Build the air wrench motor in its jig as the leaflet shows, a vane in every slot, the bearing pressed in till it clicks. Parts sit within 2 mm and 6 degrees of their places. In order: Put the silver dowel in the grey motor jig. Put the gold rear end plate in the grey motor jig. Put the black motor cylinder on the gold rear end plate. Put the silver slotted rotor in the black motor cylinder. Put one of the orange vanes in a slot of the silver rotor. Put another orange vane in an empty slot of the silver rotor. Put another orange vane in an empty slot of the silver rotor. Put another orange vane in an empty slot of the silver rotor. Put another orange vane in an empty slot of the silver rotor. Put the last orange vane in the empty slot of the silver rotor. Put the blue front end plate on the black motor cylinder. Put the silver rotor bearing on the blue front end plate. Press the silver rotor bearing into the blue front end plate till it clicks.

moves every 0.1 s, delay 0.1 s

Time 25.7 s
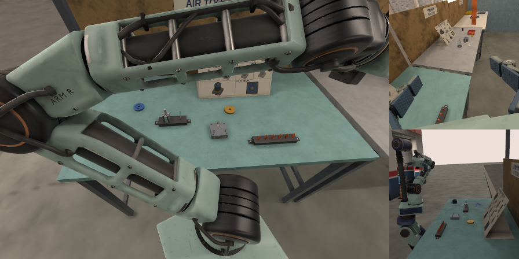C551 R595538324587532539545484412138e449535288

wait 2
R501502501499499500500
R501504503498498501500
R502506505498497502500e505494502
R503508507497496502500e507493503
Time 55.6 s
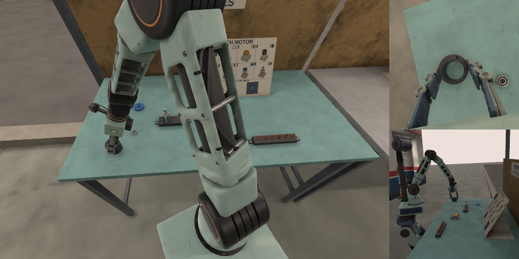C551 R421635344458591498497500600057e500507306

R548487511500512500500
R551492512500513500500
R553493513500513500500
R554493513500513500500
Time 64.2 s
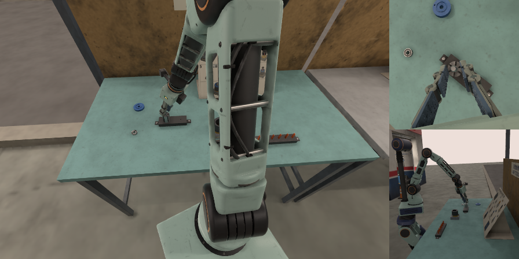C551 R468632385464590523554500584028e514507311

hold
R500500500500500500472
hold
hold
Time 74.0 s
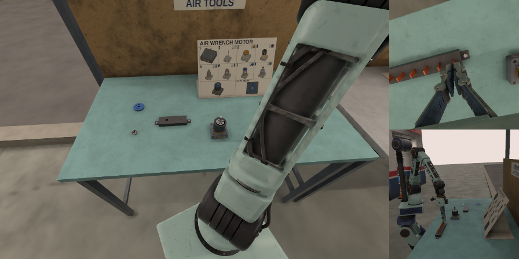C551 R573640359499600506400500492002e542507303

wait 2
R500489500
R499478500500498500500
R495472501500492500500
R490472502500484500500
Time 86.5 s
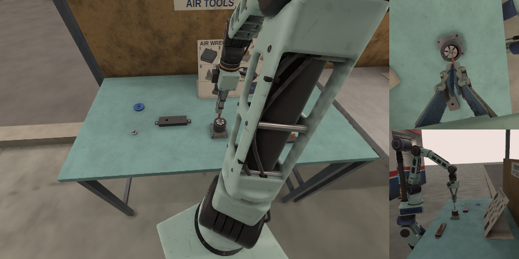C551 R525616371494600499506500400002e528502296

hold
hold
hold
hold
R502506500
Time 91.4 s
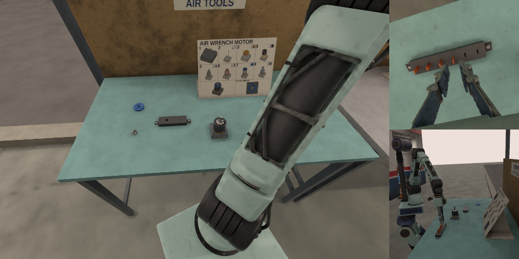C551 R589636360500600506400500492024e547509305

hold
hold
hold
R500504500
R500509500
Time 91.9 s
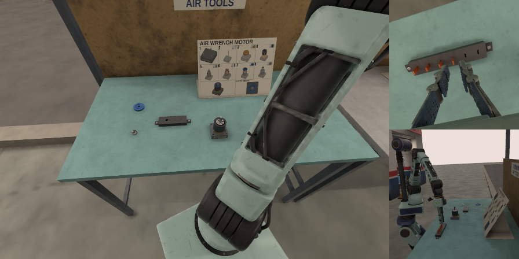C551 R589636360500600506400500492024e547509306

R499510501
R499508501
R500505500
hold
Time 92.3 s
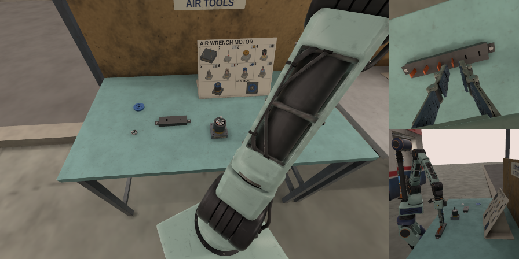C551 R589640360499600506400500492024e548510307

hold
R500499500500500500476
hold
hold
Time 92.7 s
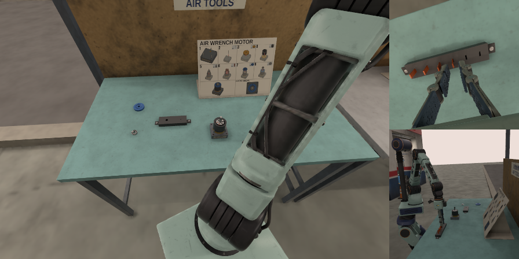C551 R589640360499600506400500492013e548510307

hold
hold
hold
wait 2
R500489500
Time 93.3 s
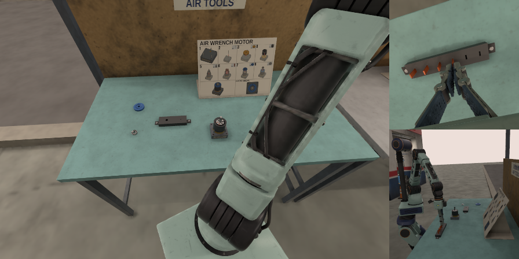C551 R589640360499600506400500492002e548510307

R499478500
R498471500
R496471501500499500500
R491470503500498500500
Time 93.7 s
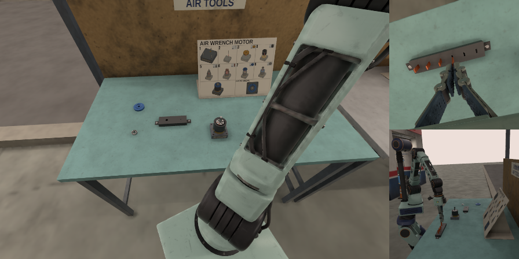C551 R588630360500600506400500492002e543507302

R484470504500496500500
R475472507500494500500
R466477509500492501500
R457484511499489501500
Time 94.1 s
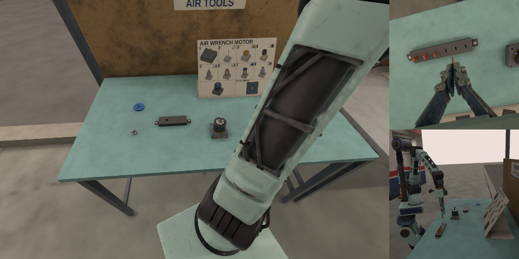C551 R580617363500600507401501485002e536503296

R451491513499488500500
R447495514500487500500
R447497513500487501500
R446497514500487501500
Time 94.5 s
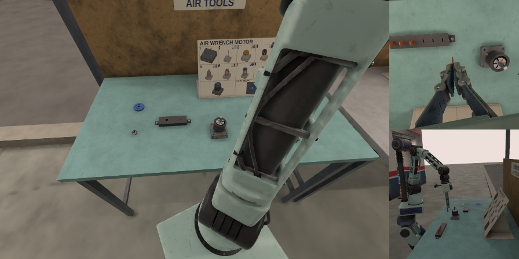C551 R558613368499600506406501467002e530501293

R446497514500487501500
R447498514500487501500
R450500513500488501500
R464509509500491501500
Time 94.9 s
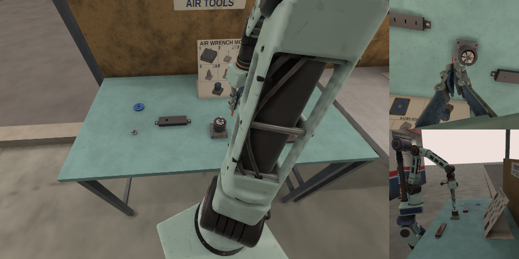C551 R535612374498600505414500449002e526501295

R479517505500495501500e503503510
R492513502501498501500
hold
hold
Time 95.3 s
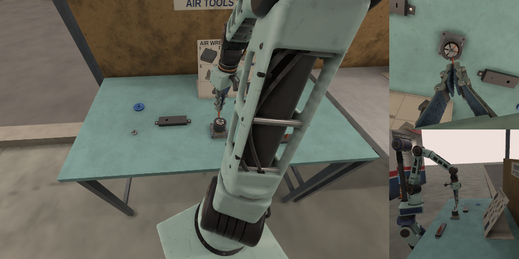C551 R527617376497600505418500443002e526502298

hold
hold
hold
R501507498
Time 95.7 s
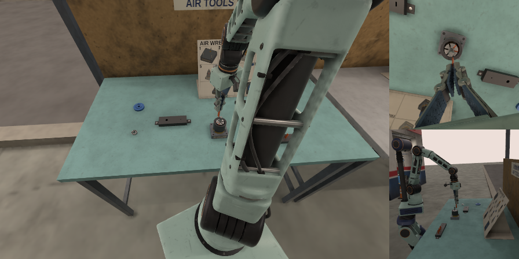C551 R527617376496600505418500443002e526502298

R502513497
R501512498
R500508499
R500506500
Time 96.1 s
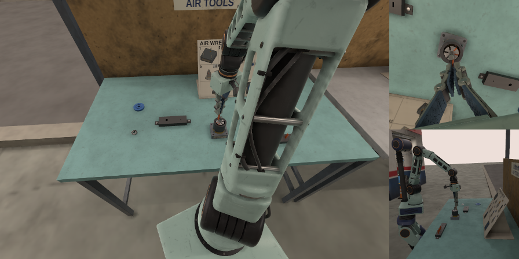C551 R527621375496600505418500443002e527503299

R500506500
R500504500
hold
hold
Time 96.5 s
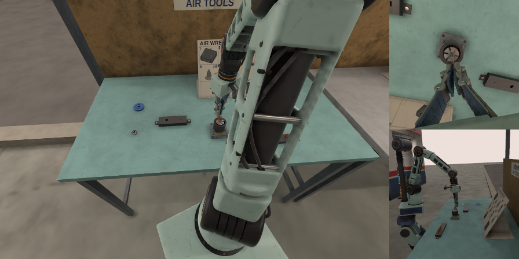C551 R527623375496600505418500443002e527503300

R500505500499500499500
R500510500
R500512501499501499500
R500510500499501499500
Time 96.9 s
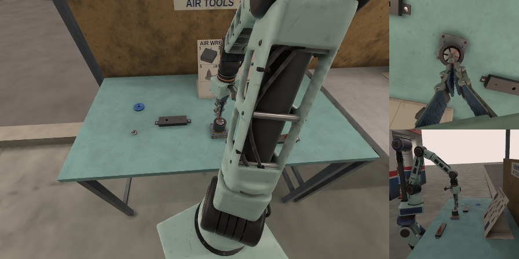C551 R527626375497600504418500443002e527504302

R500506500
R500502500499500500514
R500500500499500500509
R500500500500500500500
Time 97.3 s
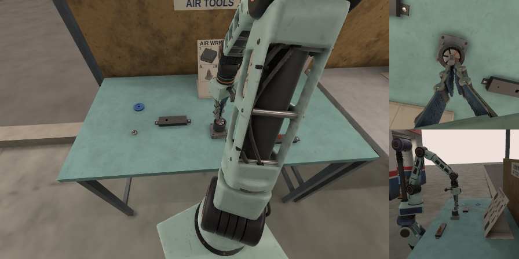C551 R527628375498600503417500444009e528505305

hold
hold
hold
R499489500
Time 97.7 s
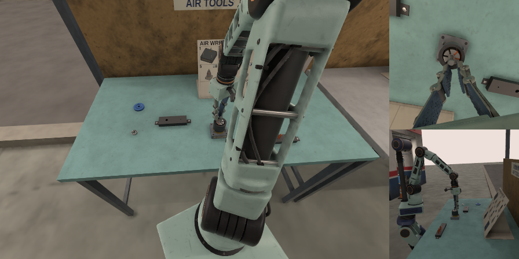C551 R527628375498600503417500444015e528505304

R502479500500500500509
R513477498500503500500
R526483495500506500500
R538492492500508501500
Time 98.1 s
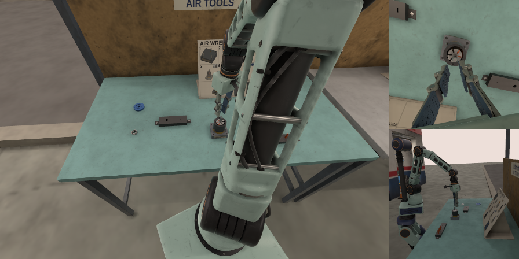C551 R533620374498600503415500448024e527503299

R546498490500509501500
R549501490500510500500
R549501490501511500500
R549501489501511500500
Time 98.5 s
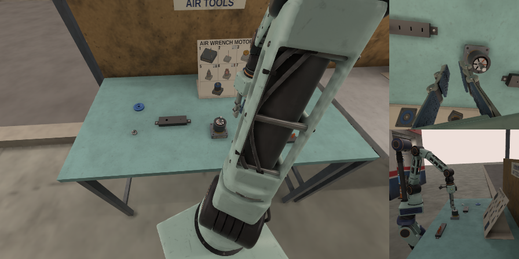C551 R553619370497600504408499461024e532502297

R550501489500510499500
R548502490500510499500
R549502490500511499500
R549502490500511500500
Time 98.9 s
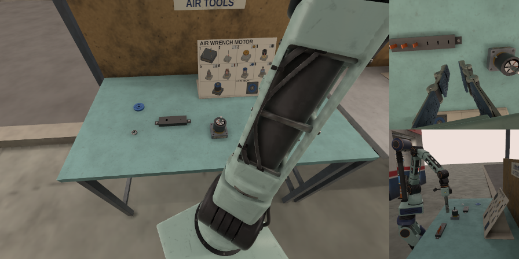C551 R572620366498600505403500474024e536503298

R547504490500510500500
R540510491501508499500
R532517493501507499500
R523523495500505499500
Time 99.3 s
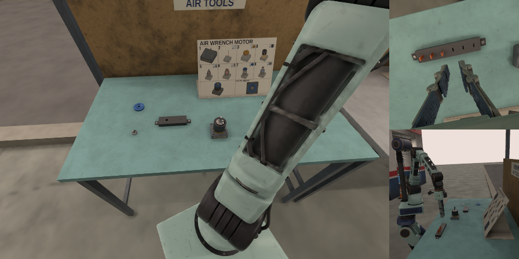C551 R591623362499600506401499488024e544506301

R515525497500503499500
R506523499
R502520499e510506504
R501512500e507503501
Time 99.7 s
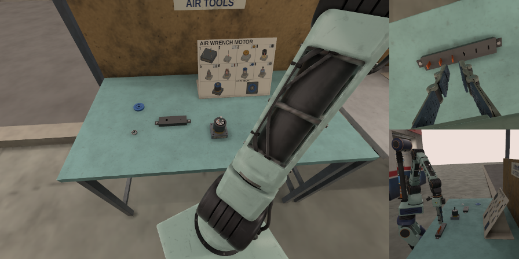C551 R597633361499600506400500492024e550510306

hold
hold
hold
hold
R500505500
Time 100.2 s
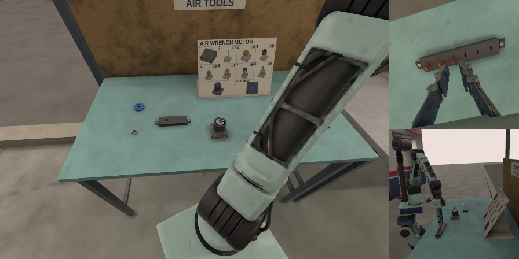C551 R597635361500600506400500492024e551511306

R500509500
R500510500
R500508500
R500505500
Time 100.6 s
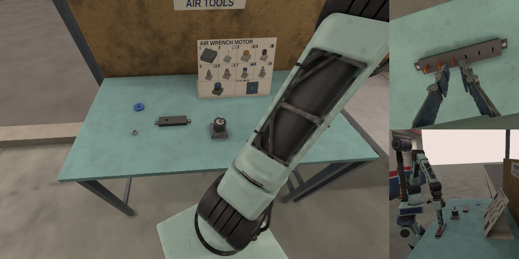C551 R597639361500600506400500492024e553512308

hold
hold
R500500500500500500476
hold
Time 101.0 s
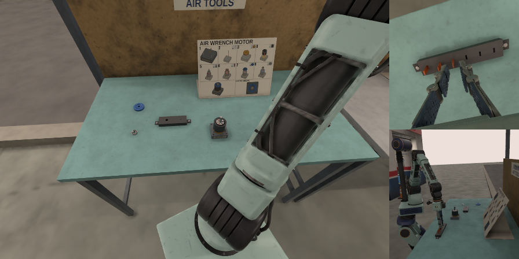C551 R597640361500600506400500492023e553513308

hold
hold
hold
hold
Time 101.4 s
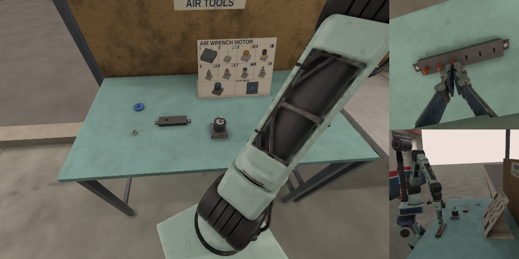C551 R597640361500600506400500492002e553513308

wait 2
R500489500
R498478500500501500500
R493471501500502500500
R486470504500503500500
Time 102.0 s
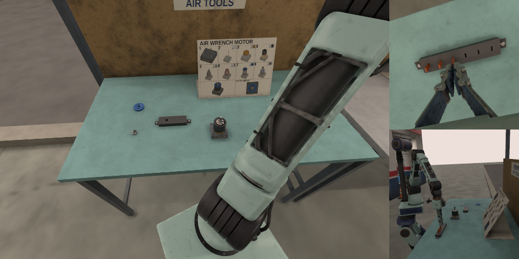C551 R596633361500600506400500493002e549510305

R472476508500506500500
R458483511500509501500
R450487512499511501500
R447489513499512501500
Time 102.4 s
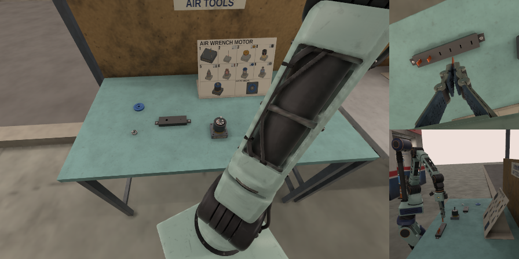C551 R582624364500600506400500504002e539505300

R448490513500512500500
R447490513500512500500
R446490513500512501500
R447490513500512501500
